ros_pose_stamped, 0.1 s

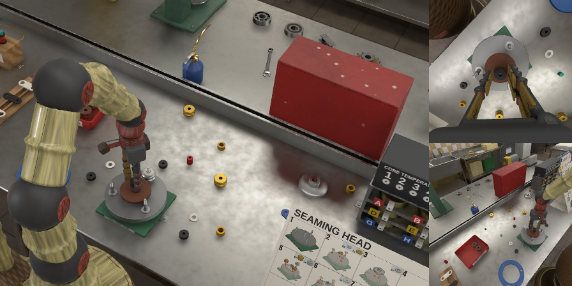R 398 174 124, 0 0 -100, 39 92 0, 37. Base. Camera -287 -689 1467, 52 44 -73, 68 -73 5
pose: {position: {x: 0.3981, y: 0.1736, z: 0.1237}, orientation: {x: 0.197, y: 0.980, z: 0.001, w: 0.000}}
gripper: {position: 0.0372}
base: {forward: 0.0000, left: 0.0000, turn_left: 0.000}

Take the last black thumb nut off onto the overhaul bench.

pose: {position: {x: 0.3983, y: 0.1729, z: 0.1241}, orientation: {x: 0.448, y: 0.894, z: 0.000, w: 0.000}}
base: {forward: 0.0002, left: -0.0001, turn_left: 0.000}
